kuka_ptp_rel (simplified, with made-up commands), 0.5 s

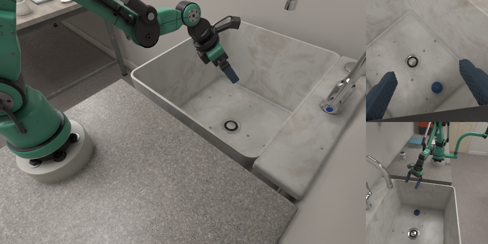R joints 16 32 135 -10 57 -161, 420 -152 955, 48 -30 -82, -53 -85 0, 76. Camera 35 -388 1274, 43 47 -77, 70 -72 -4

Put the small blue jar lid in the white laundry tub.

PTP_REL {A1 -0.13, A2 -0.36, A3 -0.38, A4 -0.44, A5 -0.23, A6 0.21}
